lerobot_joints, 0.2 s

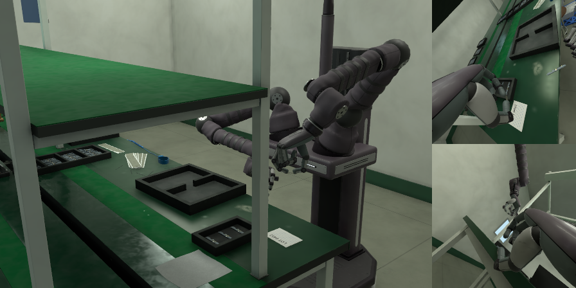R joints 46 92 48 136 -52 -40 -82, 457 158 12, 56 69 -47, 9 51 86, 11, tips 16 22 122, 16 62 123, 7 35 80, -9 33 70, -22 32 63. L joints 68 23 64 101 -13 41 -57, 577 373 178, 9 4 -100, -68 73 -3, 3, tips 17 -28 121, 17 -55 123, 7 -37 68, -9 -35 59, -22 -35 53. Torso joints 439. Camera 1544 1262 671, -58 -76 -29, -79 61 -2
{"right_j1.pos": 46.3, "right_j2.pos": 91.6, "right_j3.pos": 47.8, "right_j4.pos": 135.6, "right_j5.pos": -52.4, "right_j6.pos": -40.5, "right_j7.pos": -82.2, "right_grip.pos": 10, "right_thumb_x.pos": 15.9, "right_thumb_y.pos": 22.3, "right_thumb_z.pos": 121.7, "right_index_x.pos": 15.8, "right_index_y.pos": 61.6, "right_index_z.pos": 122.5, "right_middle_x.pos": 7.0, "right_middle_y.pos": 35.1, "right_middle_z.pos": 80.2, "right_ring_x.pos": -9.2, "right_ring_y.pos": 32.6, "right_ring_z.pos": 69.7, "right_little_x.pos": -22.5, "right_little_y.pos": 32.0, "right_little_z.pos": 63.0, "left_j1.pos": 67.6, "left_j2.pos": 23.3, "left_j3.pos": 63.6, "left_j4.pos": 101.2, "left_j5.pos": -13.5, "left_j6.pos": 40.7, "left_j7.pos": -57.2, "left_grip.pos": 2, "left_thumb_x.pos": 16.6, "left_thumb_y.pos": -28.2, "left_thumb_z.pos": 121.3, "left_index_x.pos": 16.9, "left_index_y.pos": -55.0, "left_index_z.pos": 123.3, "left_middle_x.pos": 6.6, "left_middle_y.pos": -36.7, "left_middle_z.pos": 67.7, "left_ring_x.pos": -9.3, "left_ring_y.pos": -35.3, "left_ring_z.pos": 59.5, "left_little_x.pos": -22.4, "left_little_y.pos": -34.6, "left_little_z.pos": 53.2, "t1.pos": 439.4}

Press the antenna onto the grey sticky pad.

{"right_j1.pos": 52.5, "right_j2.pos": 102.7, "right_j3.pos": 42.6, "right_j4.pos": 134.2, "right_j5.pos": -67.4, "right_j6.pos": -47.4, "right_j7.pos": -81.0, "right_grip.pos": 10, "right_thumb_x.pos": 15.9, "right_thumb_y.pos": 22.3, "right_thumb_z.pos": 121.6, "right_index_x.pos": 16.2, "right_index_y.pos": 61.4, "right_index_z.pos": 122.8, "right_middle_x.pos": 7.0, "right_middle_y.pos": 35.1, "right_middle_z.pos": 80.3, "right_ring_x.pos": -9.2, "right_ring_y.pos": 32.6, "right_ring_z.pos": 69.8, "right_little_x.pos": -22.5, "right_little_y.pos": 32.0, "right_little_z.pos": 63.1, "left_j1.pos": 67.9, "left_j2.pos": 24.7, "left_j3.pos": 65.0, "left_j4.pos": 100.0, "left_j5.pos": -13.4, "left_j6.pos": 43.7, "left_j7.pos": -60.4, "left_grip.pos": 0, "left_thumb_x.pos": 16.6, "left_thumb_y.pos": -30.5, "left_thumb_z.pos": 119.7, "left_index_x.pos": 17.7, "left_index_y.pos": -50.8, "left_index_z.pos": 121.1, "left_middle_x.pos": 6.6, "left_middle_y.pos": -36.7, "left_middle_z.pos": 67.6, "left_ring_x.pos": -9.3, "left_ring_y.pos": -35.4, "left_ring_z.pos": 59.4, "left_little_x.pos": -22.4, "left_little_y.pos": -34.6, "left_little_z.pos": 53.1, "t1.pos": 439.4}
